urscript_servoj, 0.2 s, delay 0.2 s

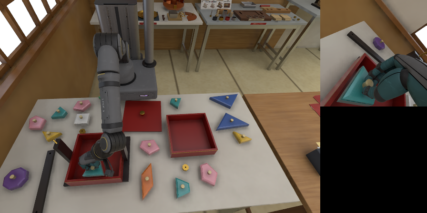R joints -1 48 0 80 -43 64 120, 546 -101 114, 0 -3 -100, -8 -100 3, 6, tips 13 28 104, 20 49 106, 6 46 105. Torso joints 592. Base. Camera 786 114 754, -63 10 -77, 11 99 4
servoj([-0.0258, 0.8359, -0.0060, 1.4004, -0.7569, 1.1207, 2.0911])
rq_move(235)
set_thumb([0.013, 0.028, 0.104])
set_index([0.020, 0.049, 0.106])
set_middle([0.006, 0.046, 0.105])
set_torso([0.592])
set_base([0.000, 0.000, 0.0000])

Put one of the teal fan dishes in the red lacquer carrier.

servoj([-0.0259, 0.8296, -0.0143, 1.4475, -0.7718, 1.0530, 2.1302])
rq_move(255)
set_thumb([0.014, 0.037, 0.102])
set_index([0.019, 0.041, 0.103])
set_middle([0.006, 0.044, 0.104])
set_base([0.000, 0.000, -0.0003])
